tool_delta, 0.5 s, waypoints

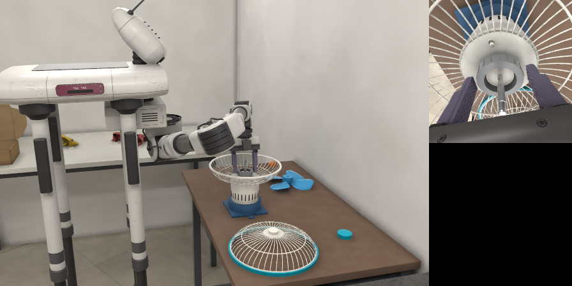R 111 549 1485, 5 98 -19, 97 0 23, 66. Base. Camera 710, 0 29 96, 100 1 0

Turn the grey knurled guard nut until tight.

R498499500480511367500 B500500500
